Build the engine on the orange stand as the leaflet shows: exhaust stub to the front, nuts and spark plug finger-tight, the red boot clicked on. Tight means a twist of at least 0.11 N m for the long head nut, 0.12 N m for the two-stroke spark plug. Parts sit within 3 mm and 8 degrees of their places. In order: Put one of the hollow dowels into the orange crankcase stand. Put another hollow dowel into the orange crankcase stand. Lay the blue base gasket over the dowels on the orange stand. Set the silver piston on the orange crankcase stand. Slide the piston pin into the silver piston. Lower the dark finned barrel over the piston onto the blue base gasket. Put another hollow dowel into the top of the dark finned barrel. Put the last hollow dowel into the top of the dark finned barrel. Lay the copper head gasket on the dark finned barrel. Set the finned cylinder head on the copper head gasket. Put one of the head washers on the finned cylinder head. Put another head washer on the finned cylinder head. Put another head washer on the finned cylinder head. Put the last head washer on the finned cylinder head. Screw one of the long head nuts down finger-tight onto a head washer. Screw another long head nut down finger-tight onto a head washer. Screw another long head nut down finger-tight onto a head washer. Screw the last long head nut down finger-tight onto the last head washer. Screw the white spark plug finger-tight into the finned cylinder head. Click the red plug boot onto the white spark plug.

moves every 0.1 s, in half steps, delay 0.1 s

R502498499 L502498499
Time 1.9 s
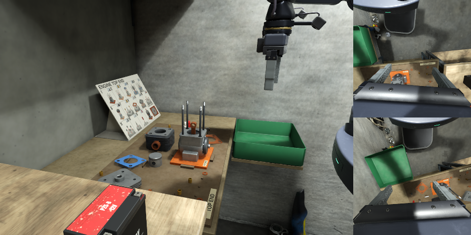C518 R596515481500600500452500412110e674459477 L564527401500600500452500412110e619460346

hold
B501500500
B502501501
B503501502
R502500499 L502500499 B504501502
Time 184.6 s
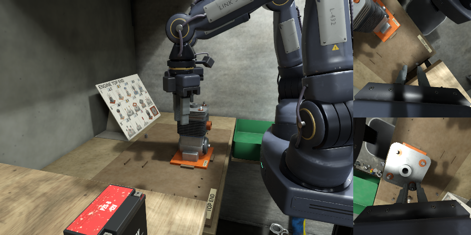C518 R510553463500600500404500471021e581463451 L502550394500600501545501410026e574458385

R502500499500384500500
R503500501500386500500
R503498501500386500500
R502498499500386500500
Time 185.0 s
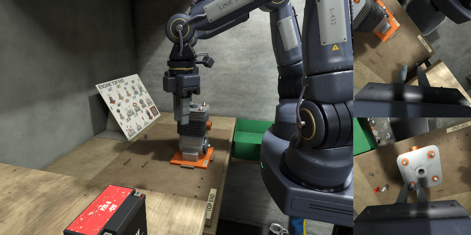C518 R510553463500600500462500407021e582462460 L502550394500600501545501410026e574458385

R502498499499384498500e499502529
R502498499500384500500
R502498499500386500500
R504498499500384500500
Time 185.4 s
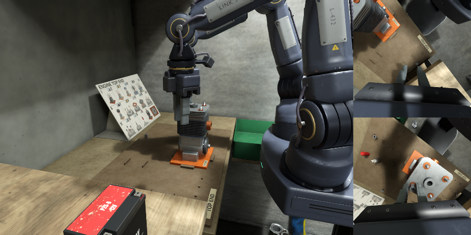C518 R510553463500600500546500411021e582462467 L502550394500600501545501410026e574458385

R502500499500386500500
R502500499500382500500
R502498499500384500500
R502498499500390500479e499504518
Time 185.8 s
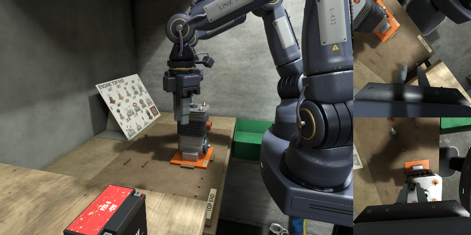C518 R510553463500600500597500477021e581463474 L502550394500600501545501410026e574458385

R502498499500434500500
R502498499501476502500
hold
hold
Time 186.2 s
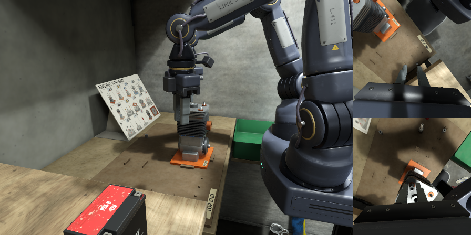C518 R510553463500600500595500530021e581464476 L502550394500600501545501410026e574458385

hold
R504500499500510500500
R504500499499550498500
R504500499499594498500
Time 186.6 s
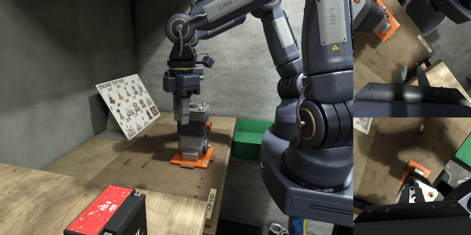C518 R510553463499600500597500523013e581463475 L502550394500600501545501410026e574458385

R504500499500614500500
R504500499500620500500
R502500499500620500500
R502500499500620500500e498496464
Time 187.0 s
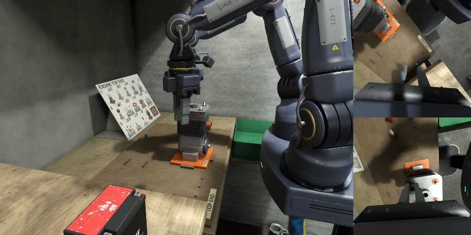C518 R510553463500600500588500452013e582463472 L502550394500600501545501410026e574458385

R502500499500620500500
R502500499500618500500
R500500500500616500500
R501500502500618500500
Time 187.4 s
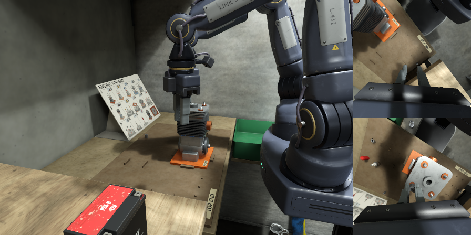C518 R510553463500600500517500401013e582462464 L502550394500600501545501410026e574458385

R501500502501618502500
R501500502501618502500e497502456
R501500502500616500500
R501500502500620500500
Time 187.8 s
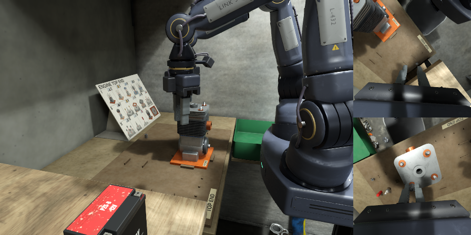C518 R510553462500600500434500424013e581462457 L502550394500600501545501410026e574458385

R501500504502618499500
R503500503502620499500
R503500503502618499500e491514445
R503500503502618499500
